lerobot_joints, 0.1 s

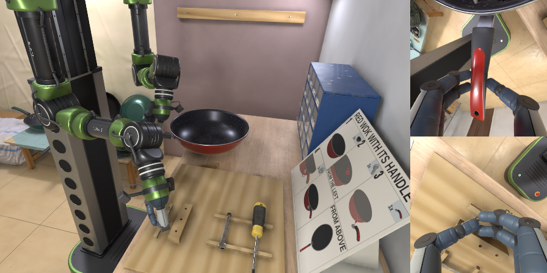R joints 11 -12 110 -25 -62 -143, 439 -340 913, 4 -4 -100, -72 69 -6, 0, tips 0 -8 129, 12 8 131, -12 4 129. L joints -45 -8 122 14 -92 -168, 253 -51 1001, -44 0 -90, 66 -67 -33, 22, tips 0 20 144, 12 -19 146, -12 -18 146. Torso joints 753. Base. Camera 699 -742 1439, -29 82 -49, 94 34 2
{"right_j1.pos": 11.5, "right_j2.pos": -11.8, "right_j3.pos": 110.0, "right_j4.pos": -24.7, "right_j5.pos": -62.0, "right_j6.pos": -142.8, "right_grip.pos": 0, "right_thumb_x.pos": 0.0, "right_thumb_y.pos": -7.9, "right_thumb_z.pos": 128.9, "right_index_x.pos": 11.5, "right_index_y.pos": 8.2, "right_index_z.pos": 130.8, "right_middle_x.pos": -11.5, "right_middle_y.pos": 4.2, "right_middle_z.pos": 129.1, "left_j1.pos": -45.3, "left_j2.pos": -7.5, "left_j3.pos": 121.9, "left_j4.pos": 13.8, "left_j5.pos": -91.8, "left_j6.pos": -168.0, "left_grip.pos": 17, "left_thumb_x.pos": 0.0, "left_thumb_y.pos": 20.2, "left_thumb_z.pos": 144.2, "left_index_x.pos": 11.5, "left_index_y.pos": -19.3, "left_index_z.pos": 146.0, "left_middle_x.pos": -11.5, "left_middle_y.pos": -18.2, "left_middle_z.pos": 145.9, "t1.pos": 753.4, "forward.pos": 0.0, "left.pos": 0.0, "turn_left.pos": 0.0}

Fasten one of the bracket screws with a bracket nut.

{"right_j1.pos": 11.4, "right_j2.pos": -11.9, "right_j3.pos": 111.5, "right_j4.pos": -24.5, "right_j5.pos": -63.2, "right_j6.pos": -143.3, "right_grip.pos": 0, "right_thumb_x.pos": 0.0, "right_thumb_y.pos": -5.5, "right_thumb_z.pos": 127.5, "right_index_x.pos": 11.5, "right_index_y.pos": 4.1, "right_index_z.pos": 128.8, "right_middle_x.pos": -11.5, "right_middle_y.pos": 4.5, "right_middle_z.pos": 128.8, "left_j1.pos": -45.3, "left_j2.pos": -7.5, "left_j3.pos": 121.9, "left_j4.pos": 13.6, "left_j5.pos": -91.9, "left_j6.pos": -168.0, "left_grip.pos": 6, "left_thumb_x.pos": 0.0, "left_thumb_y.pos": -3.2, "left_thumb_z.pos": 133.8, "left_index_x.pos": 11.5, "left_index_y.pos": 0.9, "left_index_z.pos": 138.1, "left_middle_x.pos": -11.5, "left_middle_y.pos": 1.8, "left_middle_z.pos": 137.8, "t1.pos": 753.4, "forward.pos": 0.0, "left.pos": 0.0, "turn_left.pos": 0.0}
